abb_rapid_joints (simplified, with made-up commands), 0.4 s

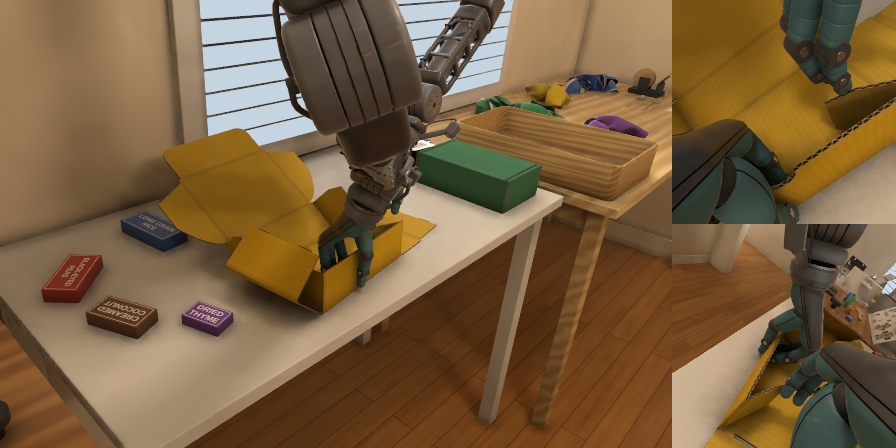R joints 16 54 -101 112 9 -18 -2, 69 -106 812, 0 3 -100, -5 100 3, 73, tips 15 3 124, 21 90 125, 4 91 125, -13 91 122. L joints -42 14 -48 95 131 52 -104, 19 35 757, -29 -2 -96, -95 -5 29, 0, tips 16 -39 122, 21 -51 124, 4 -52 123, -13 -52 121. Torso joints 636. Base. Camera -450 680 1271, 56 -69 -46, -77 -64 4
T_ROB_R: MoveAbsJ [15.7,54.2,-101.0,111.8,8.9,-17.8,-1.5], v10, fine, tool0;
T_ROB_R: g_MoveTo 72.7;
T_ROB_R: Set_thumb [14.8,2.8,124.1];
T_ROB_R: Set_index [21.1,90.1,125.0];
T_ROB_R: Set_middle [3.9,91.0,125.0];
T_ROB_R: Set_ring [-12.7,90.8,121.9];
T_ROB_L: MoveAbsJ [-41.8,13.8,-48.3,95.0,131.4,51.9,-104.4], v10, fine, tool0;
T_ROB_L: g_MoveTo 0.0;
T_ROB_L: Set_thumb [16.0,-39.1,122.4];
T_ROB_L: Set_index [21.0,-51.4,123.7];
T_ROB_L: Set_middle [4.4,-52.4,122.7];
T_ROB_L: Set_ring [-12.6,-51.9,121.3];
Set_torso [636.4];
Set_base [0.0,0.0,0.0];

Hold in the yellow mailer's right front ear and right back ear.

T_ROB_R: MoveAbsJ [25.8,59.0,-109.6,110.3,15.8,-0.1,-5.0], v150, fine, tool0;
T_ROB_R: g_MoveTo 72.8;
T_ROB_R: Set_thumb [14.8,2.7,124.1];
T_ROB_R: Set_index [21.3,90.4,124.9];
T_ROB_R: Set_middle [3.9,90.4,125.0];
T_ROB_R: Set_ring [-12.7,91.0,121.9];
T_ROB_L: MoveAbsJ [-41.5,13.4,-48.2,93.5,131.3,51.5,-103.8], v20, fine, tool0;
T_ROB_L: Set_thumb [19.2,-68.2,107.3];
T_ROB_L: Set_index [19.6,-36.3,116.6];
T_ROB_L: Set_middle [4.4,-48.0,120.5];
T_ROB_L: Set_ring [-12.0,-48.0,119.7];
Set_base [0.0,0.2,0.0];
